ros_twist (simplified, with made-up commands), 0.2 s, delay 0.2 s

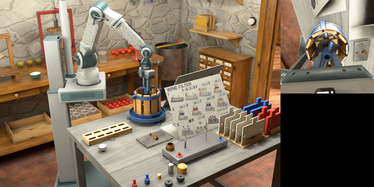R 419 -256 194, -2 -1 -100, 39 -92 0, 31. Base. Camera 200 -2069 882, 9 93 -37, 99 -11 -2

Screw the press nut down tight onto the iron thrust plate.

twist: {linear: {x: 0.002, y: -0.002, z: 0.000}, angular: {x: 0.01, y: -0.01, z: -0.01}}
gripper: {position: 0.046}
cmd_vel: {linear: {x: 0.000, y: 0.000}, angular: {z: 0.00}}
